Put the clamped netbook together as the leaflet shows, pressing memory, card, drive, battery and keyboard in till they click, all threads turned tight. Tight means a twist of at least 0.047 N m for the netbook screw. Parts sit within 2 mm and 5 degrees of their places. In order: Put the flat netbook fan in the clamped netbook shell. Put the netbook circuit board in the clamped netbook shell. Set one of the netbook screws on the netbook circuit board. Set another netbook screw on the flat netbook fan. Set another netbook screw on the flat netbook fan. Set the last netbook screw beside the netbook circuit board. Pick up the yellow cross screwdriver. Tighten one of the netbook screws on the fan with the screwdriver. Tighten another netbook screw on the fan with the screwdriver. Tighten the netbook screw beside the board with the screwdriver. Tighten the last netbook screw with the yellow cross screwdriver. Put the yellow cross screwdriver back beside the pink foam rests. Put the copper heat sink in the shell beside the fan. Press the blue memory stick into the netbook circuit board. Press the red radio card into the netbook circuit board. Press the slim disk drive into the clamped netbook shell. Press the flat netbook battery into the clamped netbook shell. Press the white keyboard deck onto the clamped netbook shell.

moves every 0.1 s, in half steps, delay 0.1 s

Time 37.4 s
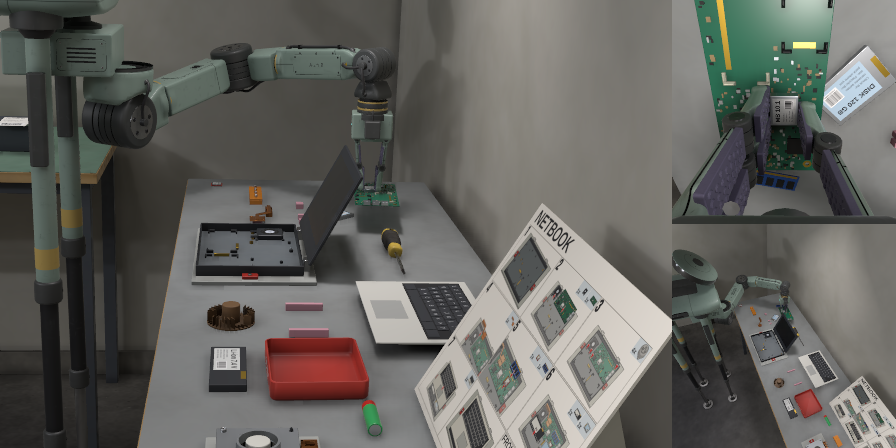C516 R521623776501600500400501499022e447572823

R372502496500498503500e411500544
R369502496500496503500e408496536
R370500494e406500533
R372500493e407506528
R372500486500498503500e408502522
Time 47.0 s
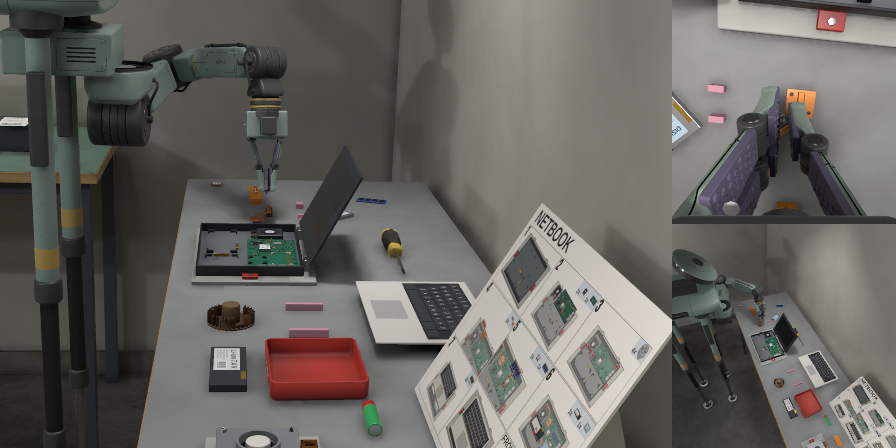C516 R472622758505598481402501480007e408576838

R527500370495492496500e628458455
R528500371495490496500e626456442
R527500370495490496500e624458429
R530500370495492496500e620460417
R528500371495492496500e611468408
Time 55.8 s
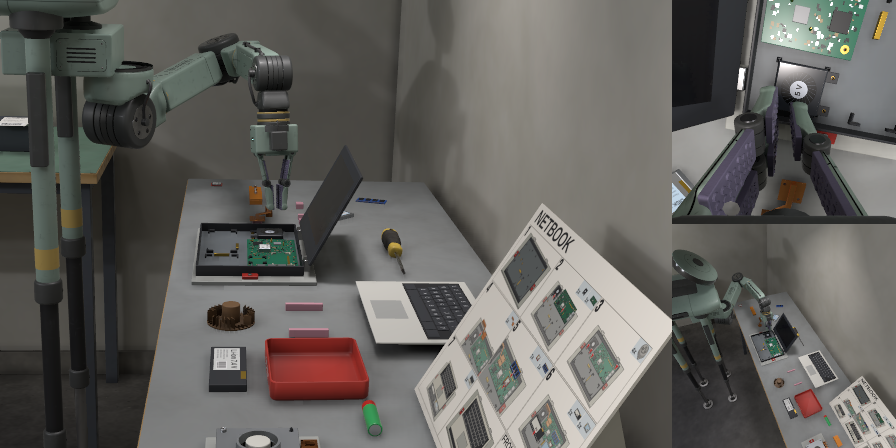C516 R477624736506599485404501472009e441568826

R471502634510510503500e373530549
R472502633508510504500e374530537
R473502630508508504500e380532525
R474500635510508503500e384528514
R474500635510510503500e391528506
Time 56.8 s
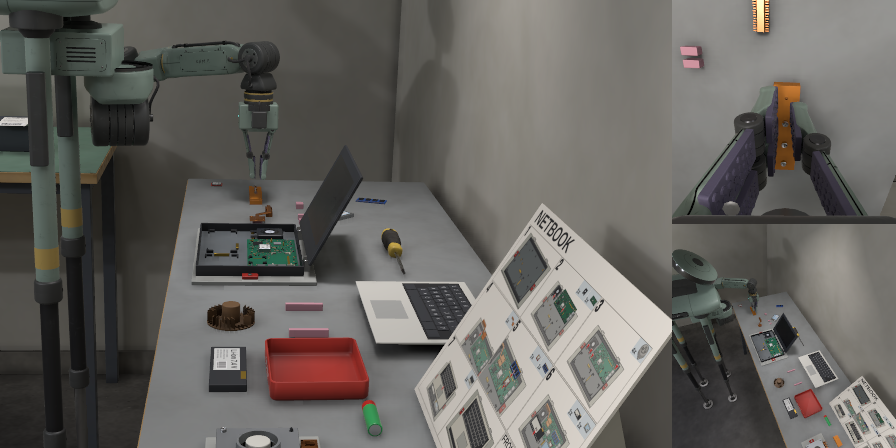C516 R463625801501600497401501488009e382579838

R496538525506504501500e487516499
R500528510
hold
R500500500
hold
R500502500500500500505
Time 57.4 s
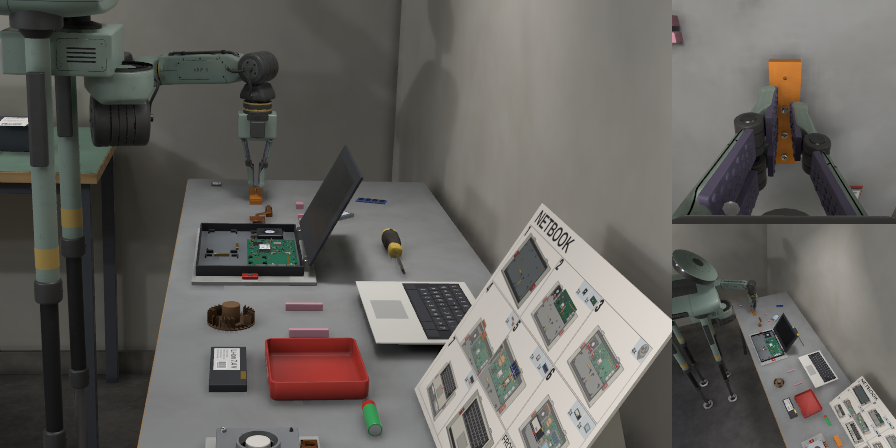C516 R462631805500600500400500490009e378581837

R500512500
R500522500
R500522500
R500518500
R500510500
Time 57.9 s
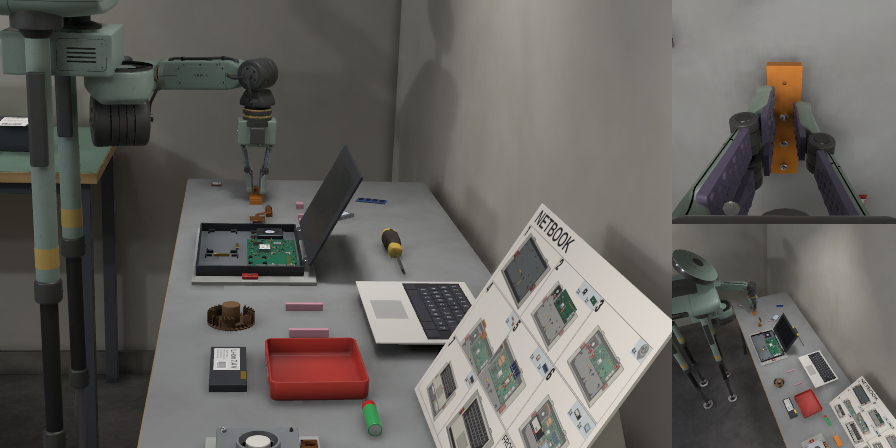C516 R462635805500600500400500490014e378583837

R500504500
hold
hold
R500500500500500500493
hold
hold
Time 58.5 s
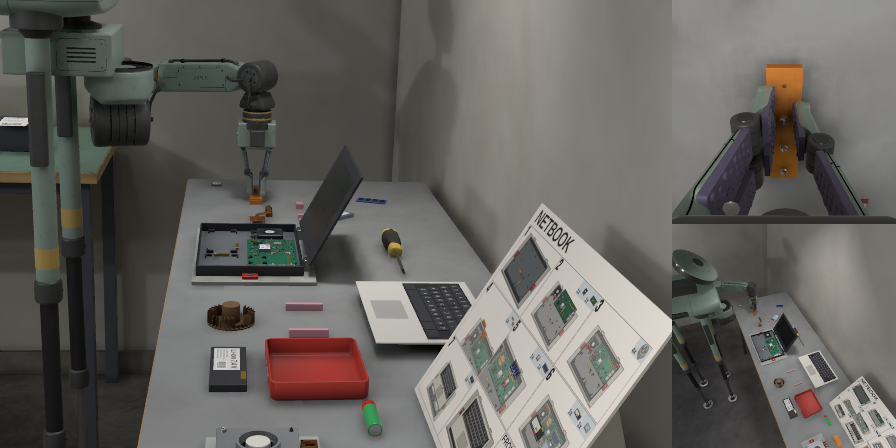C516 R462636805500600500400500490011e378584837

hold
R500500500500500500497
hold
hold
R500468497
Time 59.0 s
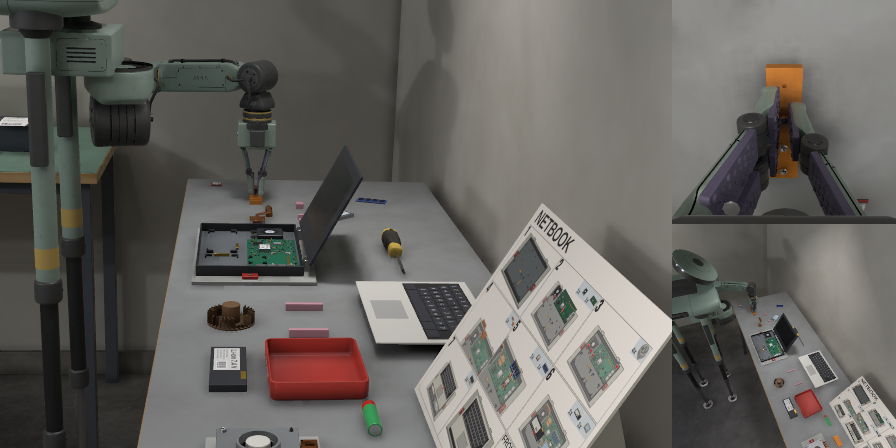C516 R462636805500600500400500490006e378584837

R500440490
R502438462500506500500e523462501
R504454430500512500500e541462502
R507474399500516500500e561466506
R505492380498518501500e582472505
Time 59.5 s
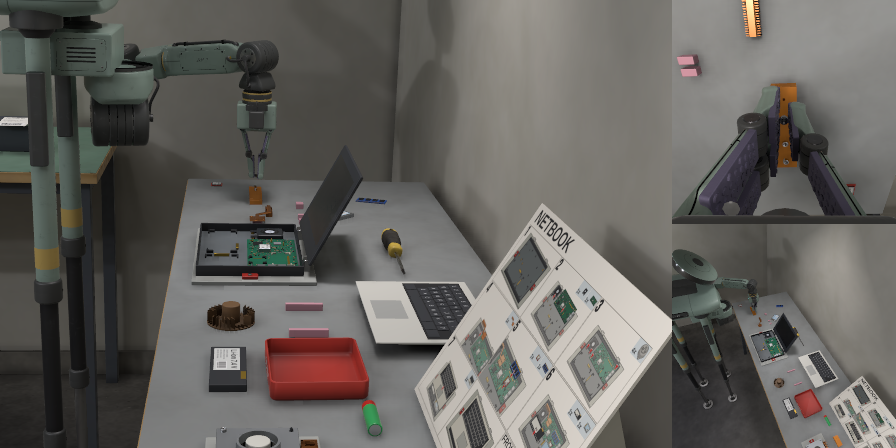C516 R463623795501600501400501496006e383577838

R504500369498520501500e603470500
R505502366500520500500e617464492
R506502360498520501500e634458480
R506502365498520501500e642458465
R507500369497520500500e641462450
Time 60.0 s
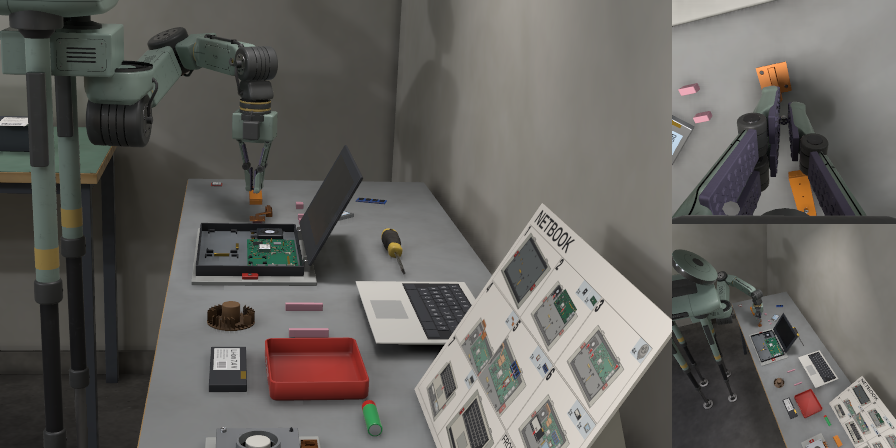C516 R464623760500600501401500514006e412567836

R506502370497520500500e638464438
R503508394497516500500e612476440
R503518419497514500500e586488445
R504534448497514500500e559504462
R503542473497510500500
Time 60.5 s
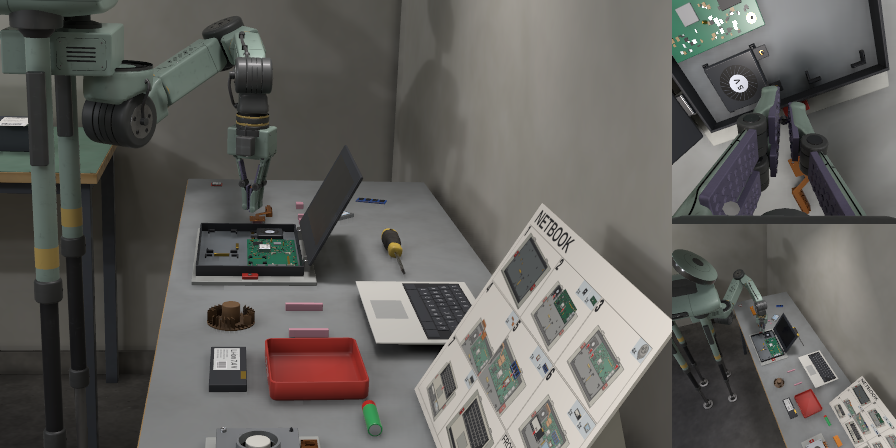C516 R465626732500600501404500529006e444558821

R501530492498506501500
hold
R500502500
R500500500499500498500
hold
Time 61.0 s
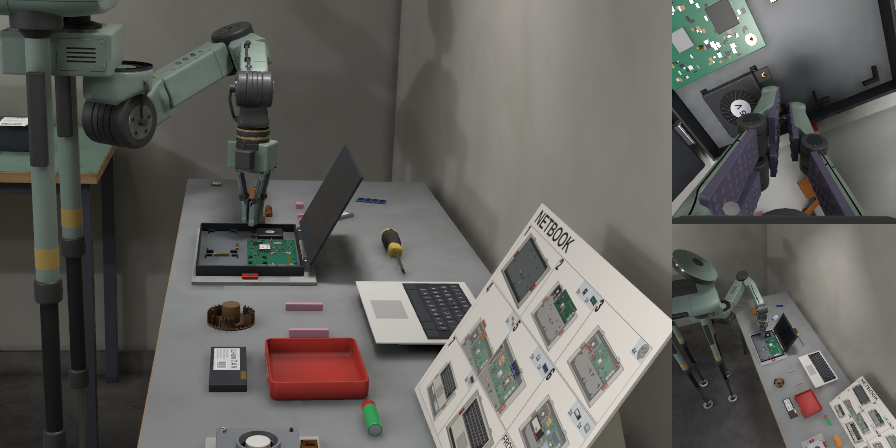C516 R466631730499600500406499533006e449560818

R500502500
R502510499
R502518499
R502514499
hold
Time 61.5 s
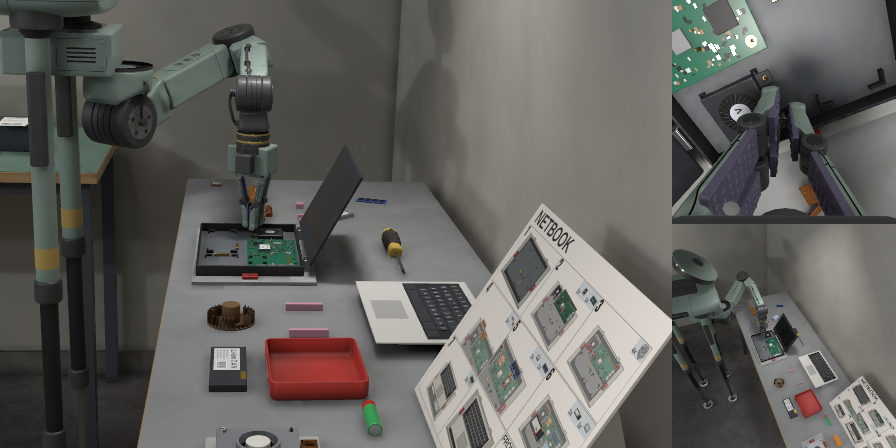C516 R466633730500600500406500533006e450562818

hold
hold
R501500502503500498500
R501500502505500497500
R500500500
hold
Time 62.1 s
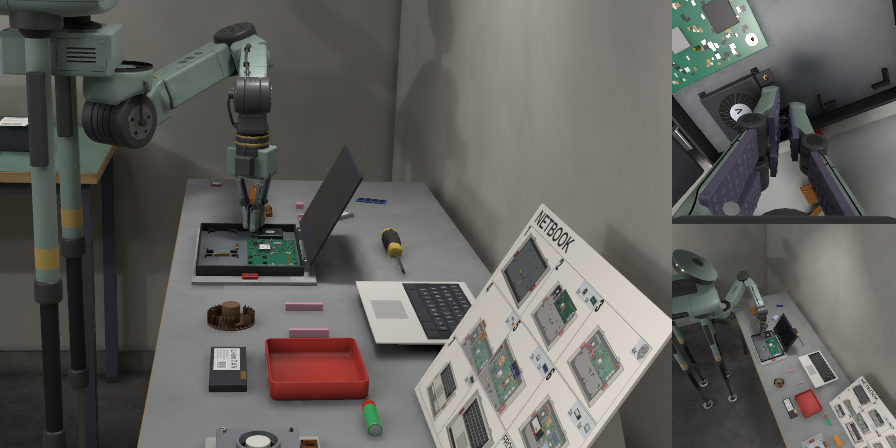C516 R466634730502600502406501533006e451561817

hold
R500500500500500503500
R500500500498500504500
R500500500498500504500
hold
hold
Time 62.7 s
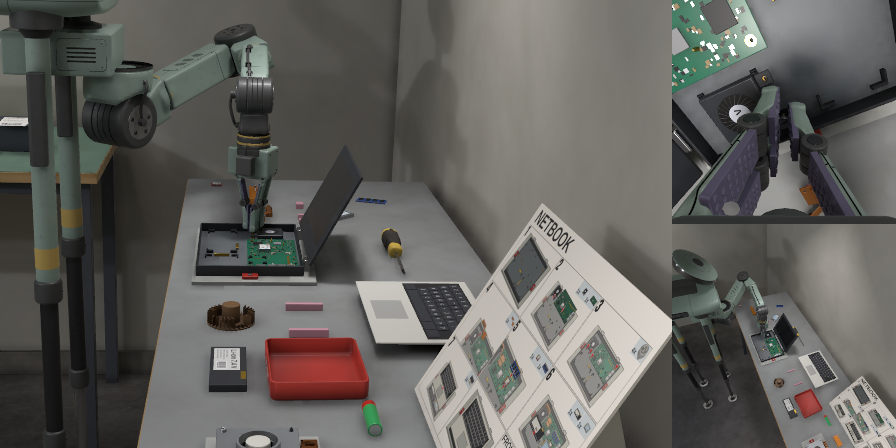C516 R466634730499600501406499533006e451562818

hold
R500502500
R500504500
hold
hold
hold
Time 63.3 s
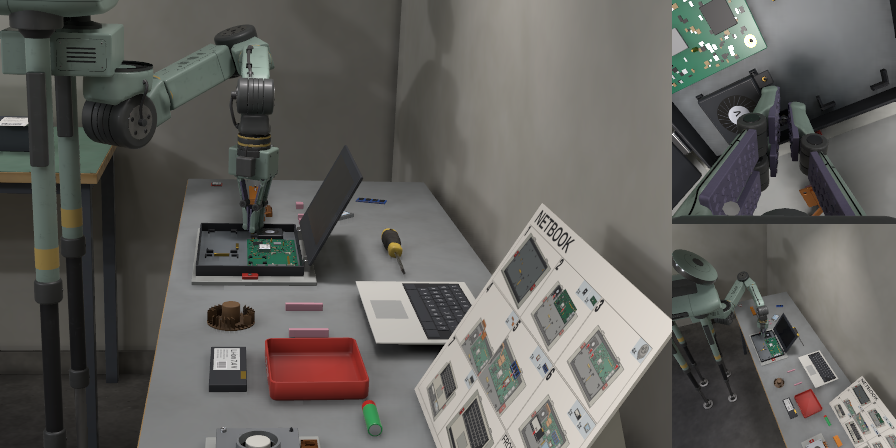C516 R466634730499600501406499533006e451562818

R500500500500500500506
hold
hold
hold
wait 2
R499474506
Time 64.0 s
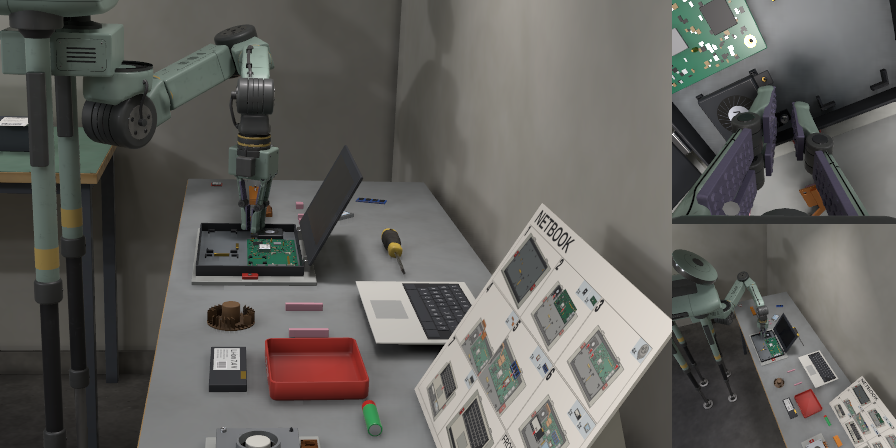C516 R466634730499600501406499533012e451562818

R499450516e470480514
R498450541500494500500e444484532
R496466570500488500500e418502551
R494482598500486500500e390522566
R494494612500484500500e375536565
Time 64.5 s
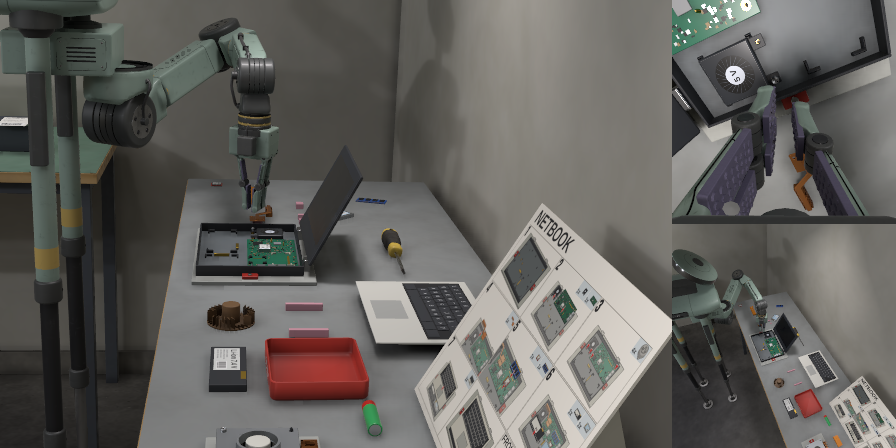C516 R466625738500600501404499529012e440560824

R494500622500482500500e363540556
R493502623500482500500e364538541
R492502629501482502500e368538528
R492500626503484500500e382534513
R495500627503482500500e393532505
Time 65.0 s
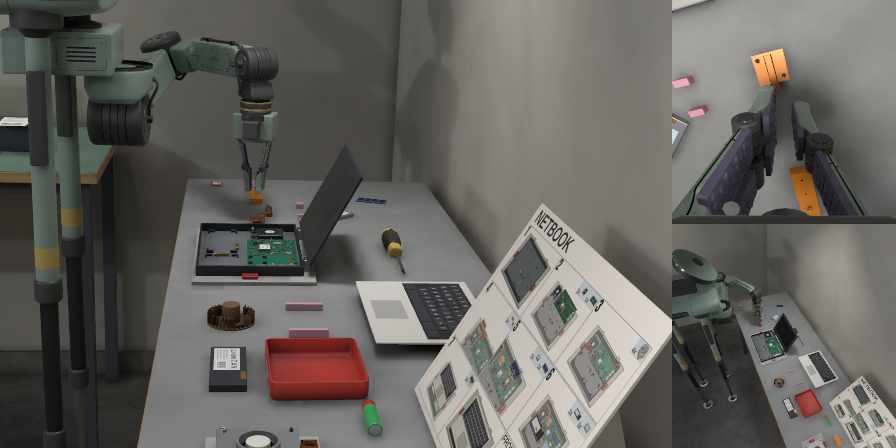C516 R464624770500600499401500514012e404570838

R493500628502482499500e402528497
R493500618502484499500e421520493
R494502608503486500500e438516493
R497508586503488500500e461512494
R499516567503488500500
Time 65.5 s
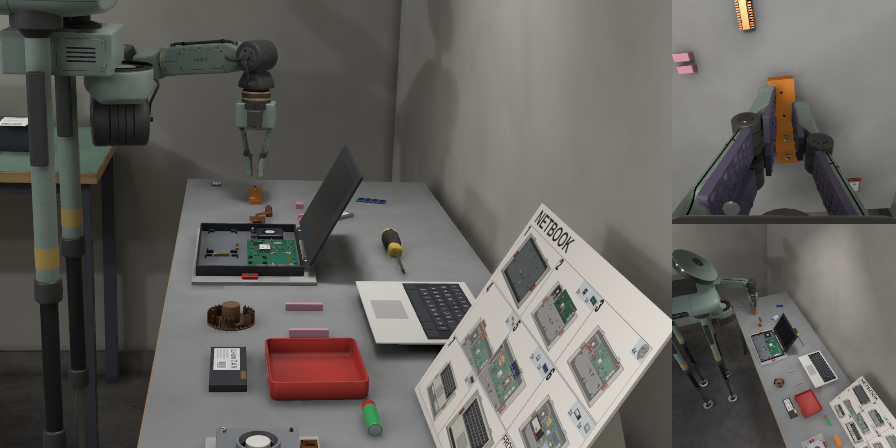C516 R462624802500600499400500499012e380578837

R499528540500490500500
R500536520500492500500
R500526507
R501510502
hold
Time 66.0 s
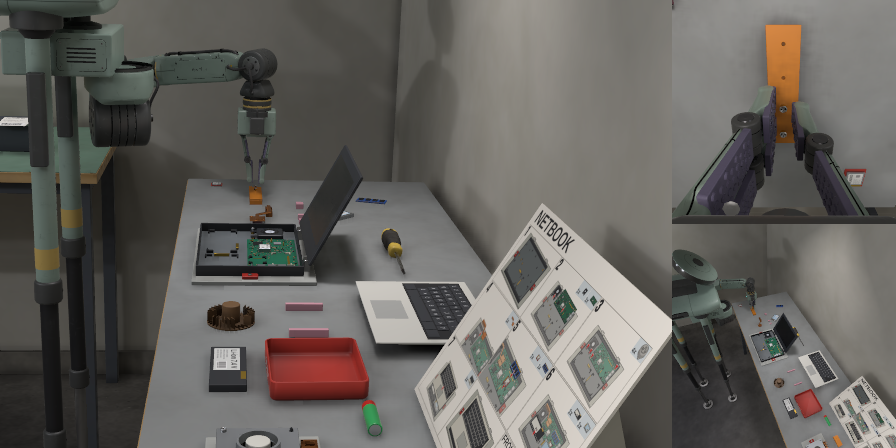C516 R461631812500600499400500491012e375583837

hold
R502512499
R500522500
R500524500
R500518500
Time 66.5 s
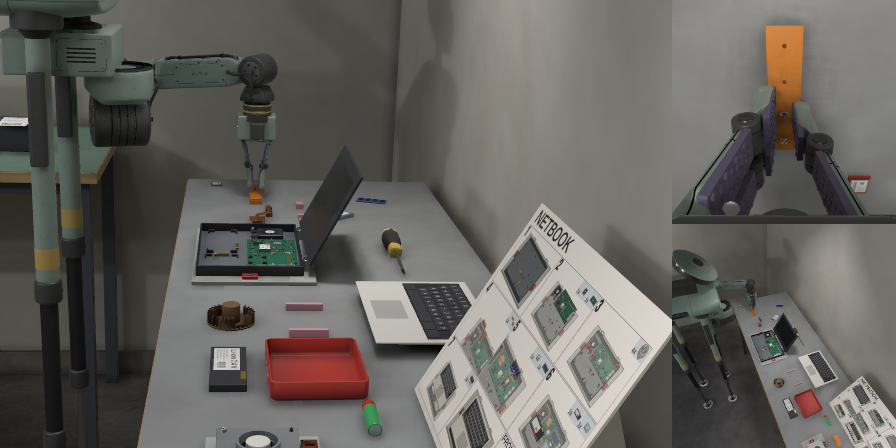C516 R461634812500600500400500491012e375584837

R500510500
R500504500
hold
hold
R500500500500498500495
Re497492500
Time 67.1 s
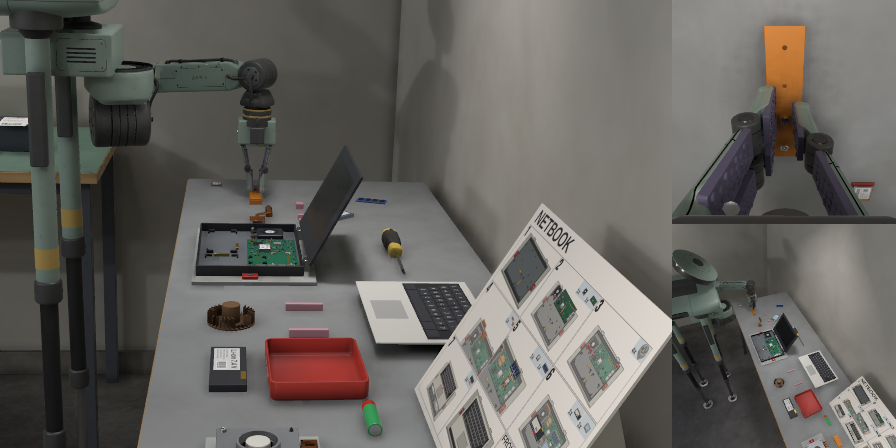C516 R462636812500600500400500490012e375586837

hold
R500500500500502500497
hold
hold
hold
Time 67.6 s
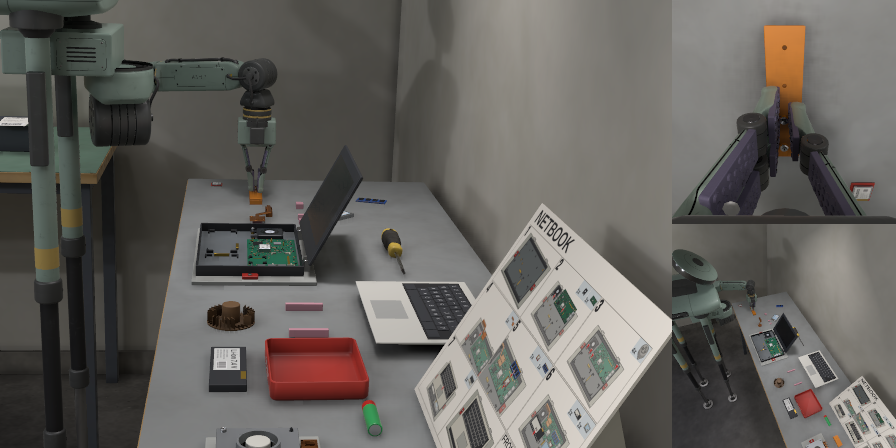C516 R462636812500600500400500491006e375585837

hold
R500472500
R500446493
R502440472
R505450445e528462502
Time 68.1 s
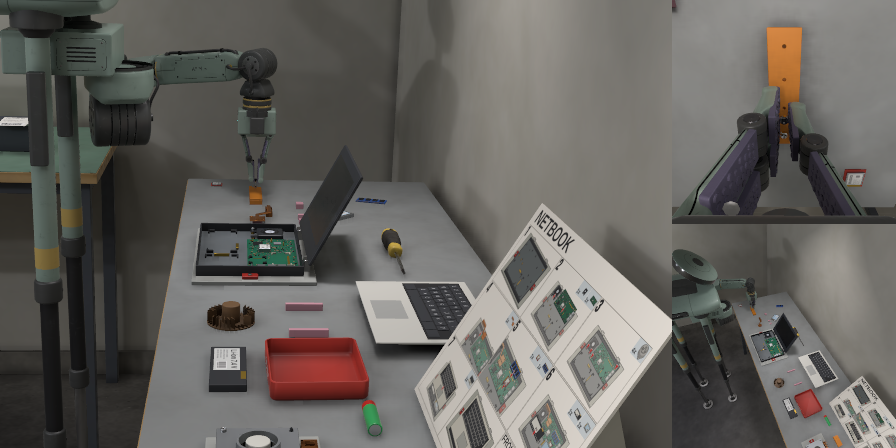C516 R462628811500600500400500490006e375582837

R507470417e540462504
R506488395e555468505
R508500384e571472506
R509502378e586466503
R509500375e601464497
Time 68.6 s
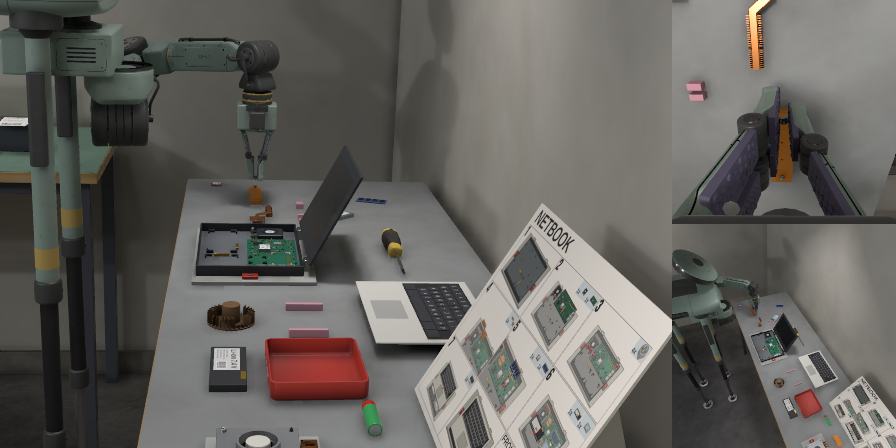C516 R463623786500600500400500491006e388573838

R507500377e609462488
R507502377e620458475
R508502374e628456465
R508500374e637468454
R509500375e647492441
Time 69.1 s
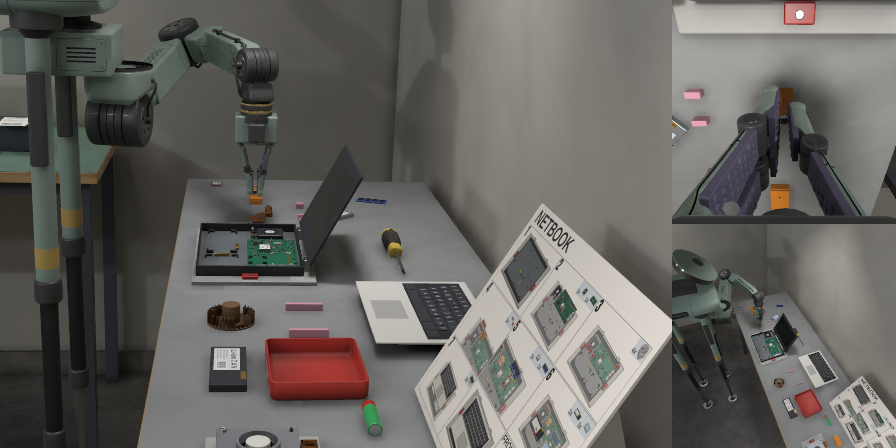C516 R466623753500600501400500491006e418561833

R509500383e635498435
R508502388e629514430
R506512409e603516434
R506524429
R504534458
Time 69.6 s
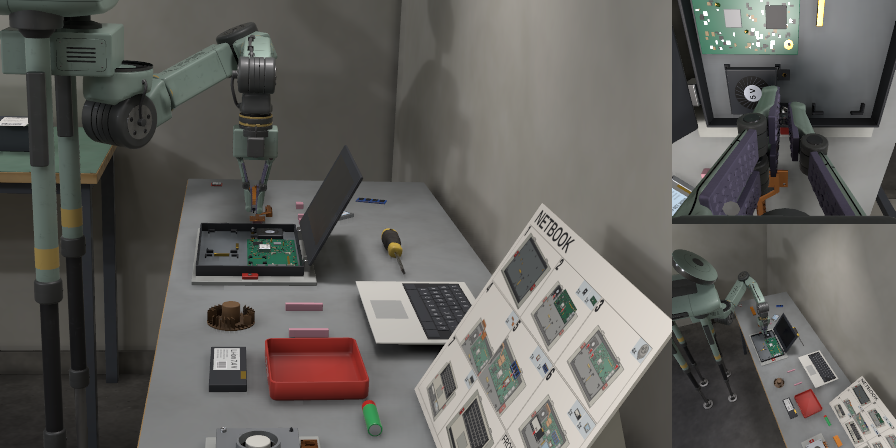C516 R467625725500600500400500491006e453561816

R500538480
R501526494
R500510500
hold
hold
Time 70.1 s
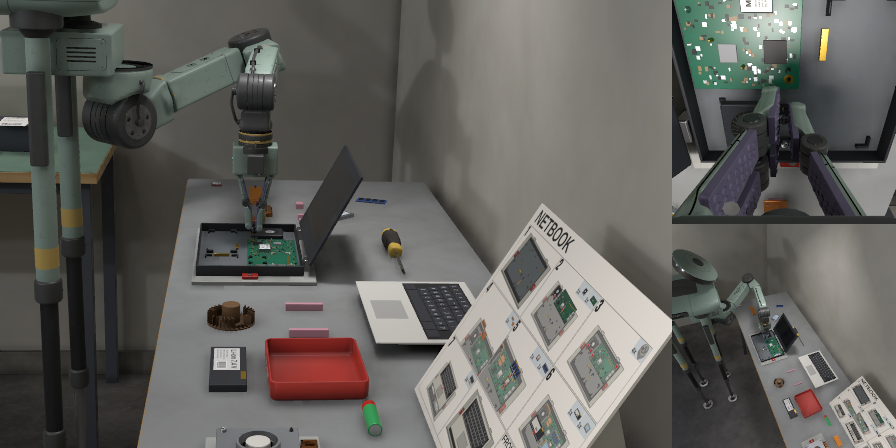C516 R468631721500600500400500491006e459563811

R500510500
R500518500
R500516500
hold
hold
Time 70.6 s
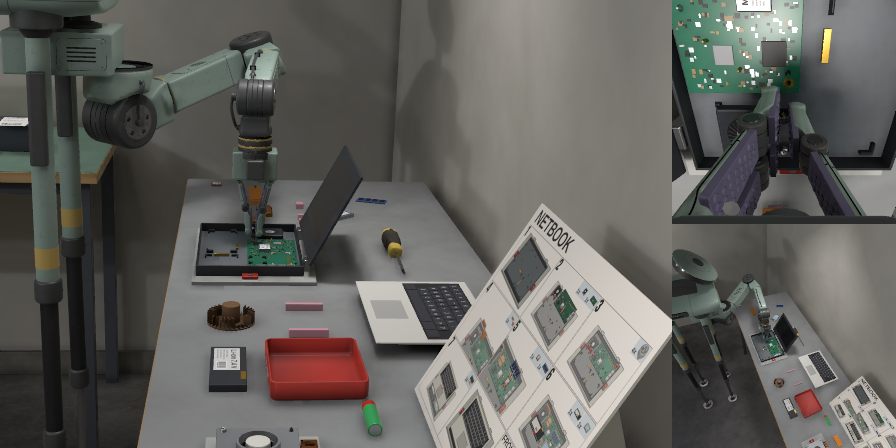C516 R468634721500600500400500491006e460564811

hold
hold
R500500500499500498500
hold
R502500499499500498500
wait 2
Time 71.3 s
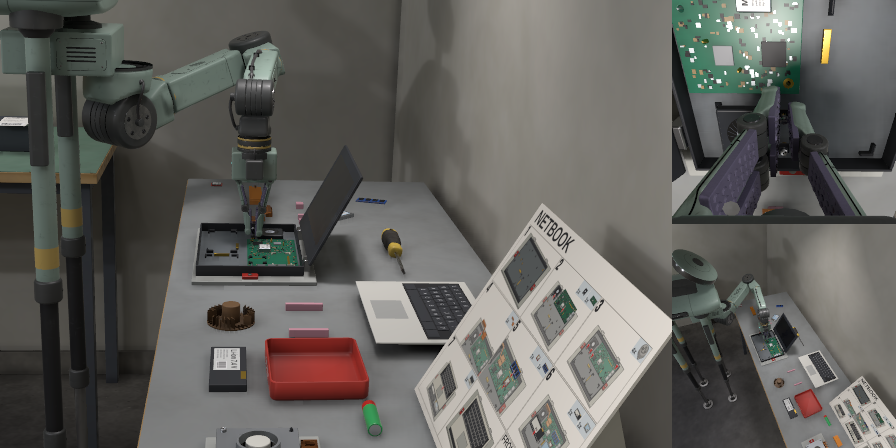C516 R468633721501600499400501491006e459564811

R500500500500500497500
hold
R500500500500500497500
hold
hold
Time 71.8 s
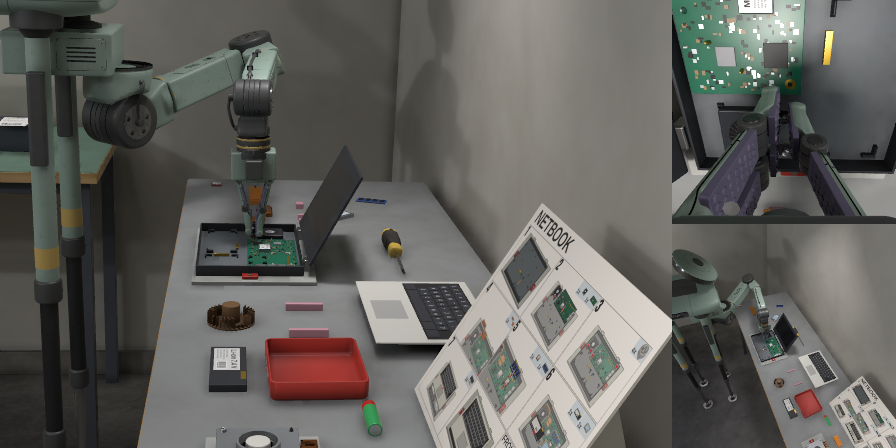C516 R468634721503600499400503491006e459564811

R500500500501500504500
R501500502502500506500
hold
R500500500501500502500
hold
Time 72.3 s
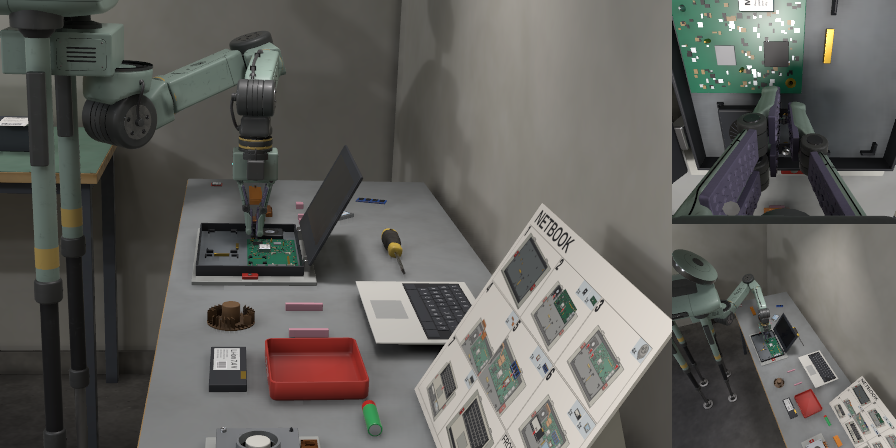C516 R468634721500600500400500491006e460564811

hold
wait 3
R500500500500500503500
R500500500501500504500
hold
hold
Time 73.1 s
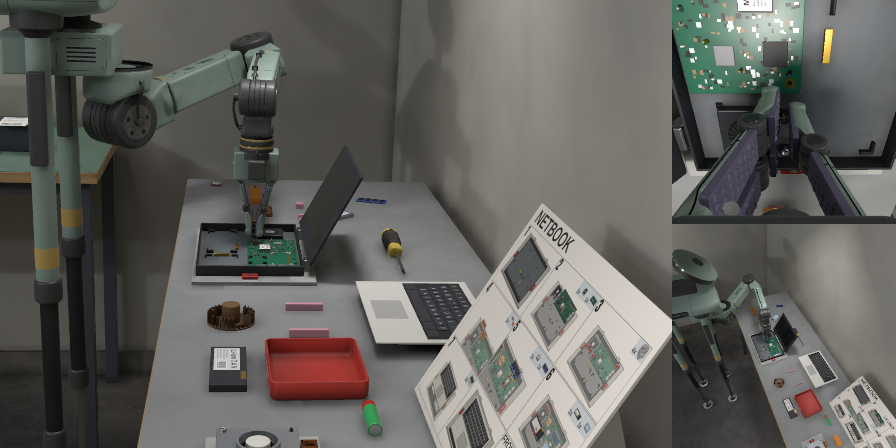C516 R468633721498600500400498491006e460564810

hold
R500502500
hold
R500502500
R500502500
hold
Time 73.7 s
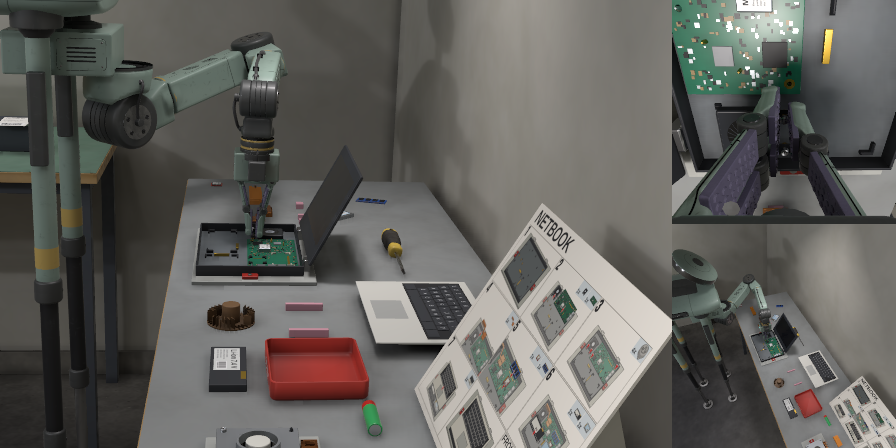C516 R468634721498600501400498491006e461564810

hold
hold
R500500500500500500506
hold
hold
hold
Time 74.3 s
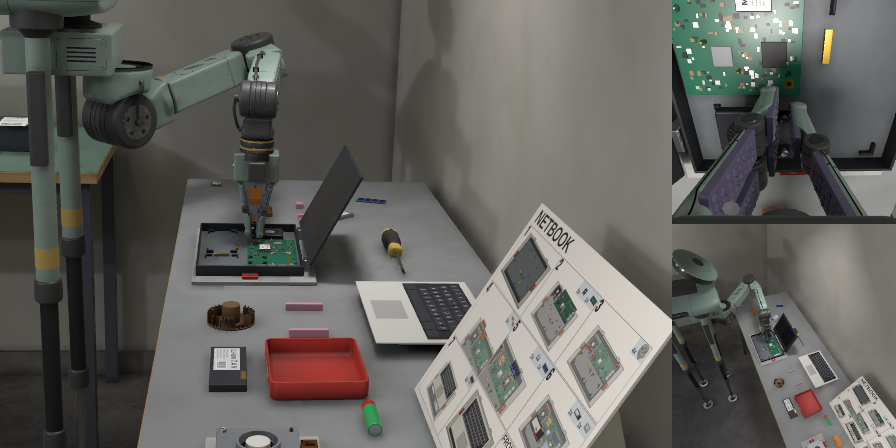C516 R468634721498600501400498491011e461565810

hold
hold
R499474506e487484507
R499448516e474476516
R497448544e452488539
R495466572e428508564
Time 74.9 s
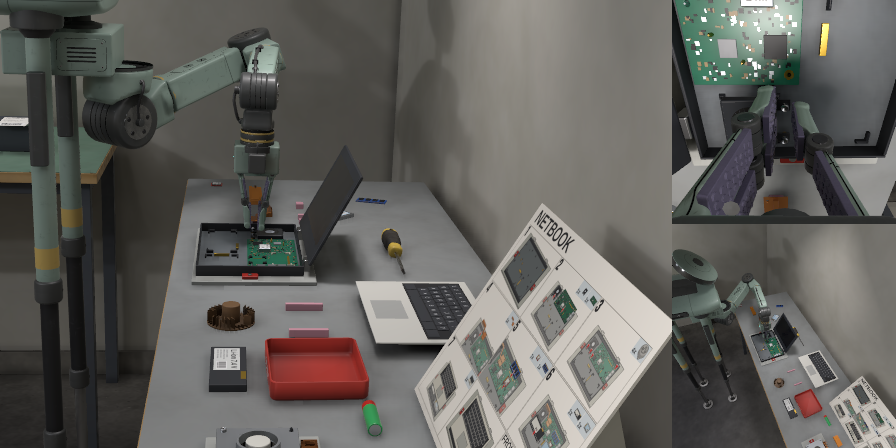C516 R468629722498600501400498491012e458562812

R493484601e402528583
R492496616500500500500e383540584
R492500626e367544578
R490502627e362542562
R490502627e365542545
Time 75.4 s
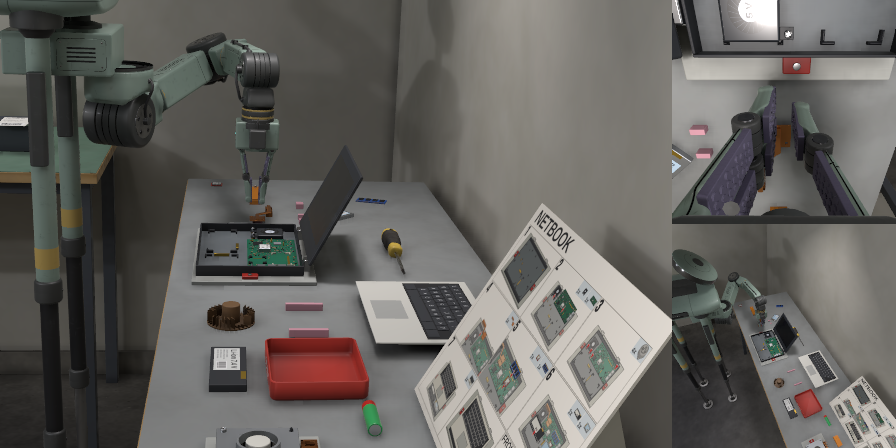C516 R466624749499600500400499490012e430569832

R492500629502500499503e366544532
R491500632e361516516
R490500630e372502503
R492500629e388496494
R492502629e402486487
